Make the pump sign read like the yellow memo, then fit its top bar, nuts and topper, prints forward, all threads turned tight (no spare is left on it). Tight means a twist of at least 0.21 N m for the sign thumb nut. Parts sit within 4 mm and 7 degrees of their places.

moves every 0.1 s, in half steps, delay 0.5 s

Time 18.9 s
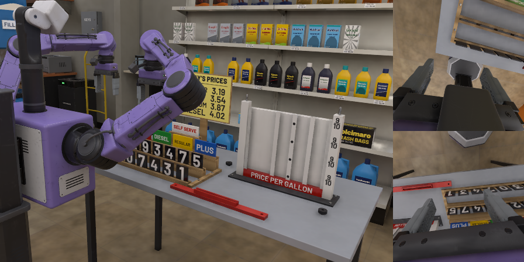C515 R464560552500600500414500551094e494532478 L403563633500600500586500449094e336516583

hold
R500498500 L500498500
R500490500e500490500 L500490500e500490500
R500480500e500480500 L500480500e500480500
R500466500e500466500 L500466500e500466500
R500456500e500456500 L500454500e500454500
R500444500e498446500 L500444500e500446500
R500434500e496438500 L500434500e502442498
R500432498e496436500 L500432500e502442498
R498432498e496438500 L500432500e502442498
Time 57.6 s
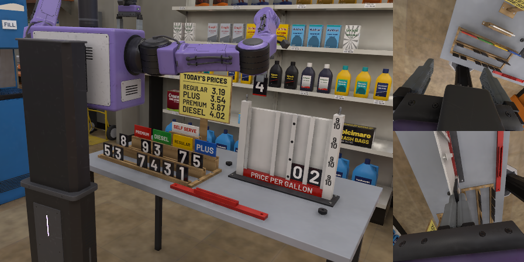C515 R568535577499600500443500418005e541509504 L422500671500600500591500458094e360454614

R519554490
R508536495
hold
hold
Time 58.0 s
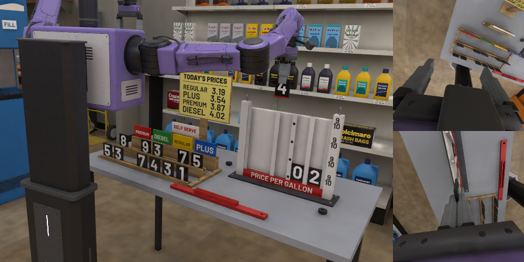C515 R585538571499600500443500418005e541510504 L422500671500600500591500458094e360454614

hold
hold
R498506500
R498514500
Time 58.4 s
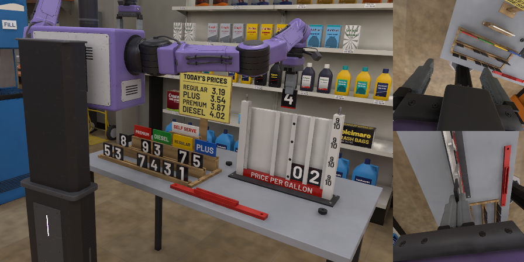C515 R588546569500600500443500418005e541511502 L422500671500600500591500458094e360454614

R498522500
R500530500
R500544500
R500556500
R500562500
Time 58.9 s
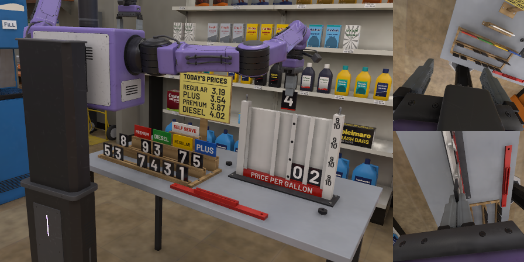C515 R588547569500600500443500418005e541511502 L422500671500600500591500458094e360454614

R500560500
R500544500
hold
hold
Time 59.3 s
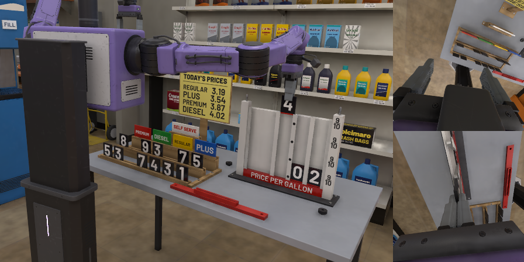C515 R588553569500600500443500418005e541512501 L422500671500600500591500458094e360454614

hold
hold
R498498500500500498521
hold
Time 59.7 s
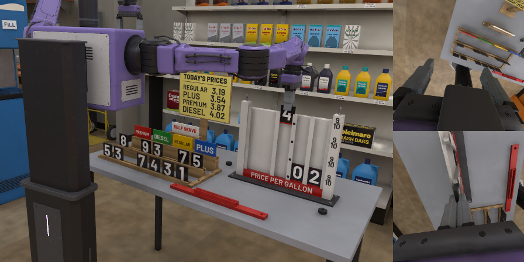C515 R588561569500600500443500418005e540513500 L422500671500600500591500458094e360454614

hold
hold
R500496500
R500480500
R498458500
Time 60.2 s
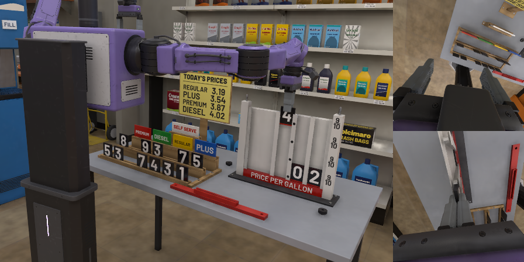C515 R588562569500600500443500418026e540513500 L422500671500600500591500458094e360454614

R487432507
R472414519
R442412540
R417424556
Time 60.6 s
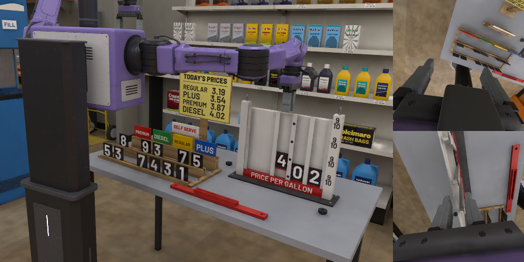C515 R588561569501600500443500418026e540513500 L422500671500600500591500458094e360454614

R394452571
R383476578
R377500580
R375514581500500502500
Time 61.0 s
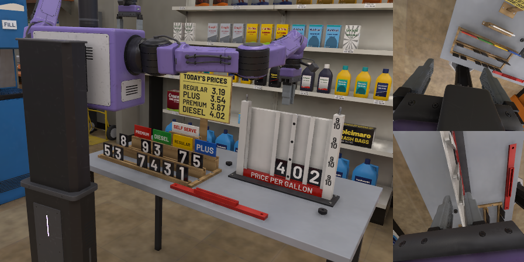C515 R586551570501600500443501418026e541512501 L422500670500600500591500458094e361454614

R373524583
R375528583e509496553
R375534581e508498564
R377536580e507498570
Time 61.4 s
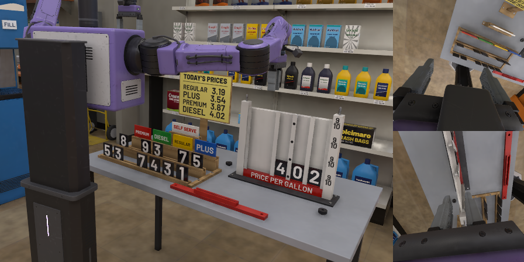C515 R568543582501600500443501418026e542510505 L422500671500600500591500458094e361454614

R377540580e505502574
R377540580
R377544578
R377544578
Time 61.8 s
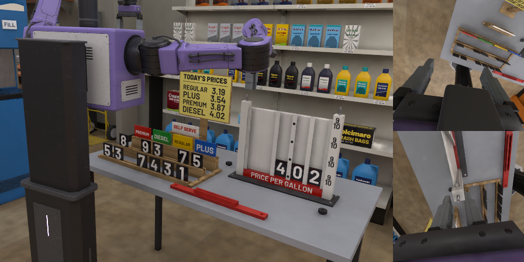C515 R550547594501600500443501418026e543509513 L422500671500600500591500458094e361454614

R379548578
R379548578e482508600
R381552576e474512605
R381556574e466518608
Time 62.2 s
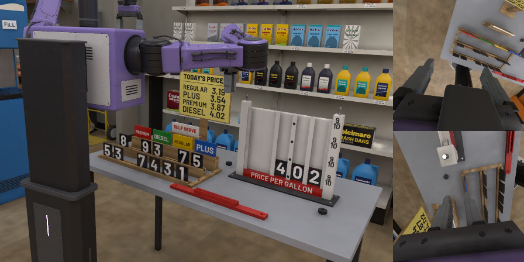C515 R531553606501600500443500418026e543509526 L422500671500600500591500458094e360453614

R382560572e458520609
R382564572e454524603
R384568570e446528604
R386574567e441534594
